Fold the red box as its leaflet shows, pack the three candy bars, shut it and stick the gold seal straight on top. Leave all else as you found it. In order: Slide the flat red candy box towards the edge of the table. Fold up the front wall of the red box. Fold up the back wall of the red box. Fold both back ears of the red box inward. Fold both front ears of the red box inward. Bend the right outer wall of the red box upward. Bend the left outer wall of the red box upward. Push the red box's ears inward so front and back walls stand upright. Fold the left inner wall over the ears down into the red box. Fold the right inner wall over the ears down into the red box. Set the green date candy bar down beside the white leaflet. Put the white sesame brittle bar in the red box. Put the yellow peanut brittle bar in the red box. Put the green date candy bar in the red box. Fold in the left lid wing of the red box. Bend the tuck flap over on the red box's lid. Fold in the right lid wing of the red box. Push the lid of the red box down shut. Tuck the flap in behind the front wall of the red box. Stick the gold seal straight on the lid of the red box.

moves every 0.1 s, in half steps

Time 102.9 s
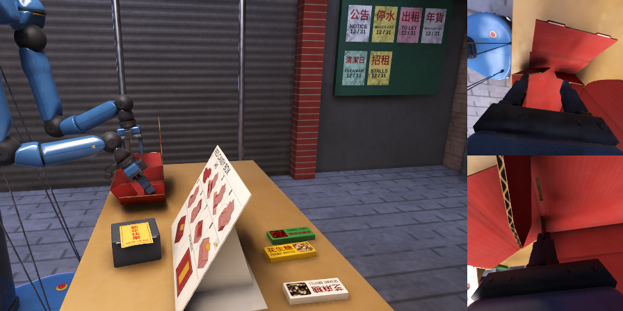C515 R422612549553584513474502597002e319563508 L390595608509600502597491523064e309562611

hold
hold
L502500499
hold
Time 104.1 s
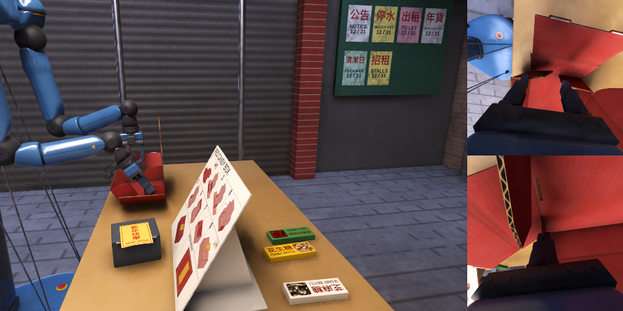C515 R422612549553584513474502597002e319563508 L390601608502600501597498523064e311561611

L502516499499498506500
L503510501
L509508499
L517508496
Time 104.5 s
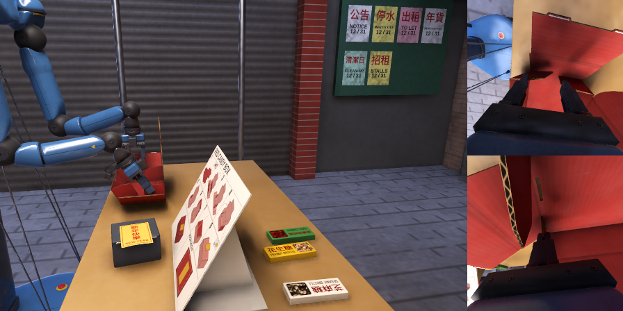C515 R422612549553584513474502597002e319563508 L391602608500600500597500524064e313561611

L525508495
L532510493
L533512495
L531514496
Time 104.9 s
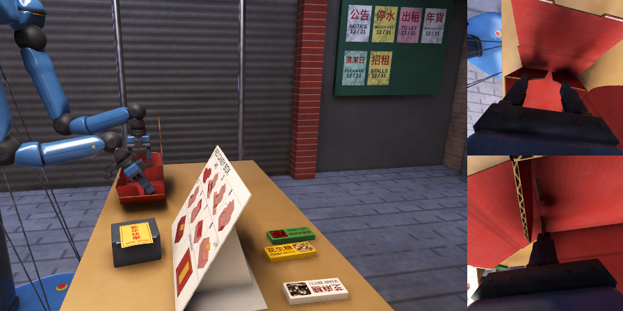C515 R422612549553584513474502597002e319563508 L398604607500600500597500524064e319559611

L528516498
R495520496494496499530 L523516499
R495518496 L516514502
R495514496 L511514502
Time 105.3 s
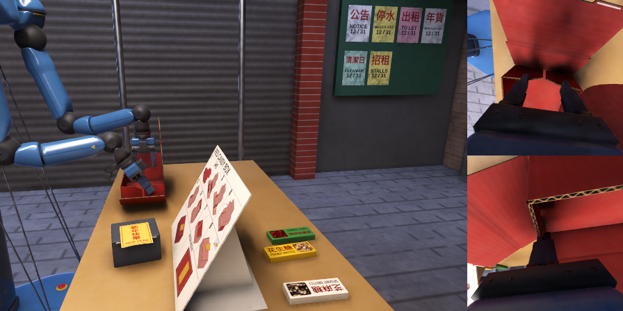C515 R422612549553584513474502596002e319563508 L401606607500600500597500524064e323558611

R495512496
R502506499
R510494501501496502500
R507492500506496508500
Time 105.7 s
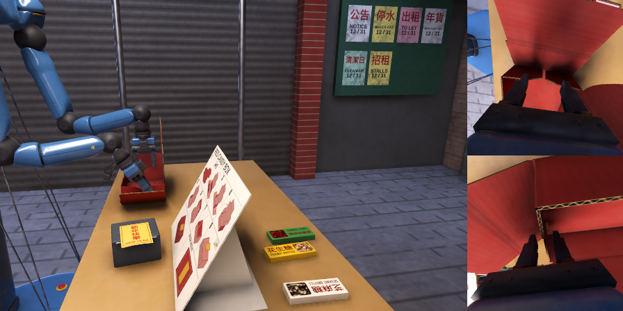C515 R422613549552585514471502596032e319563508 L402606607500600500597500524064e323558611

R484492494499504527500
R462492490491510540468
R468494495491508530500
hold
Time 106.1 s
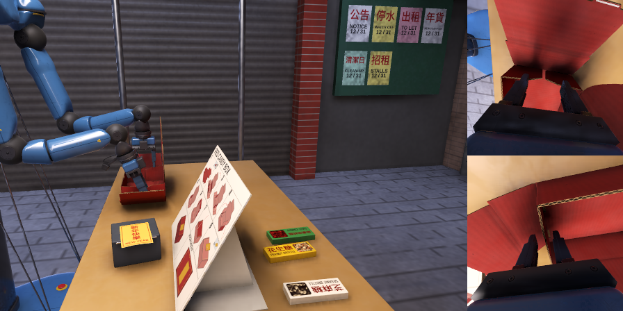C515 R416611547534594508476500597032e324562510 L402606607501600500597499524064e323558611

R499502503
hold
R502508503497500499500
R501512504494500499500 L501510502
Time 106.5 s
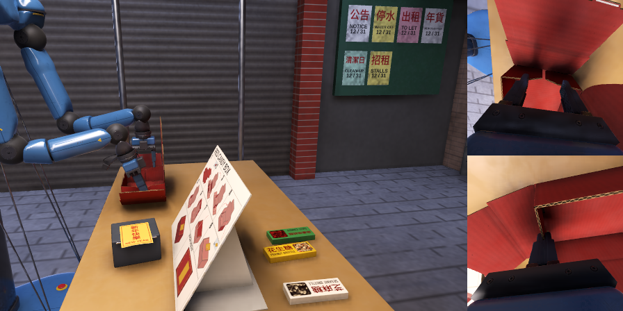C515 R416611548534594507476501597002e324562511 L402606607501600500597499524064e323558611

L502498499497492499500
L501482494496482498476
L503460493494468492500
L503444493494454487500
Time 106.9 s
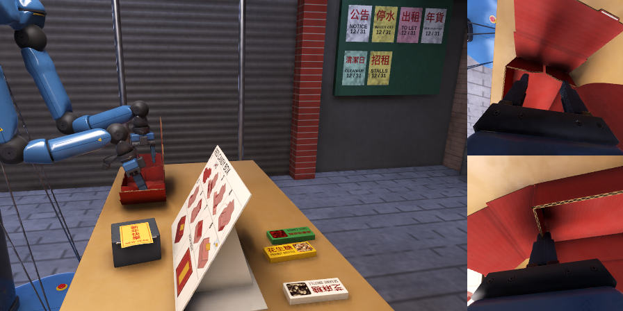C515 R416611548534594506476502597002e324562511 L402599606506600498591496542063e322558611

L503440498490442485500
L504444507489432483500
L502460528489428483500
L501476548488426482500
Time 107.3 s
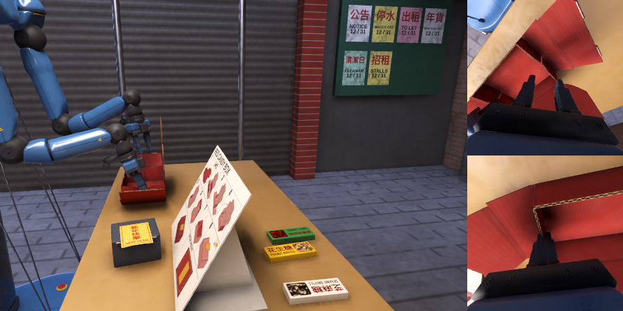C515 R416611548534594506476502597002e324562511 L402589609521598496557491582040e317560612

L498490569488426482500
L493498587488426482500
L491502598490428482500
L490506600492434484520
